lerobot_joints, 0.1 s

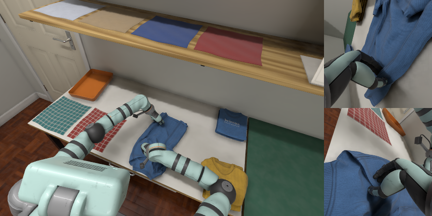R joints 84 42 -69 111 75 -71 59, 492 31 816, 1 0 -100, 61 79 0, 20, tips 13 23 104, 18 55 105, 3 56 105. L joints 89 24 -45 36 114 -81 -64, 716 58 820, 34 0 -94, 16 99 6, 17, tips 13 -24 104, 18 -55 105, 4 -53 106. Torso joints 146. Base. Camera 127 -168 1641, 64 22 -74, 38 -92 5
{"right_j1.pos": 84.2, "right_j2.pos": 41.6, "right_j3.pos": -69.3, "right_j4.pos": 111.1, "right_j5.pos": 74.8, "right_j6.pos": -71.4, "right_j7.pos": 59.0, "right_grip.pos": 25, "right_thumb_x.pos": 13.0, "right_thumb_y.pos": 22.5, "right_thumb_z.pos": 104.3, "right_index_x.pos": 17.7, "right_index_y.pos": 55.0, "right_index_z.pos": 105.4, "right_middle_x.pos": 3.3, "right_middle_y.pos": 56.0, "right_middle_z.pos": 104.8, "left_j1.pos": 88.7, "left_j2.pos": 24.2, "left_j3.pos": -45.3, "left_j4.pos": 35.5, "left_j5.pos": 114.1, "left_j6.pos": -80.7, "left_j7.pos": -64.4, "left_grip.pos": 21, "left_thumb_x.pos": 12.8, "left_thumb_y.pos": -24.2, "left_thumb_z.pos": 104.3, "left_index_x.pos": 17.6, "left_index_y.pos": -54.5, "left_index_z.pos": 105.2, "left_middle_x.pos": 3.6, "left_middle_y.pos": -52.7, "left_middle_z.pos": 105.5, "t1.pos": 145.6, "forward.pos": 0.0, "left.pos": 0.0, "turn_left.pos": 0.0}

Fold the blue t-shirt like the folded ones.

{"right_j1.pos": 84.3, "right_j2.pos": 41.2, "right_j3.pos": -69.3, "right_j4.pos": 110.5, "right_j5.pos": 74.7, "right_j6.pos": -71.3, "right_j7.pos": 58.8, "right_grip.pos": 17, "right_thumb_x.pos": 13.0, "right_thumb_y.pos": 25.5, "right_thumb_z.pos": 104.3, "right_index_x.pos": 17.7, "right_index_y.pos": 50.0, "right_index_z.pos": 105.4, "right_middle_x.pos": 3.3, "right_middle_y.pos": 52.0, "right_middle_z.pos": 104.8, "left_j1.pos": 88.9, "left_j2.pos": 24.0, "left_j3.pos": -45.1, "left_j4.pos": 34.8, "left_j5.pos": 114.2, "left_j6.pos": -80.8, "left_j7.pos": -64.8, "left_grip.pos": 11, "left_thumb_x.pos": 12.8, "left_thumb_y.pos": -27.2, "left_thumb_z.pos": 104.3, "left_index_x.pos": 17.6, "left_index_y.pos": -49.5, "left_index_z.pos": 105.2, "left_middle_x.pos": 3.6, "left_middle_y.pos": -46.7, "left_middle_z.pos": 105.5, "t1.pos": 145.5, "forward.pos": 0.0, "left.pos": 0.0, "turn_left.pos": 0.0}
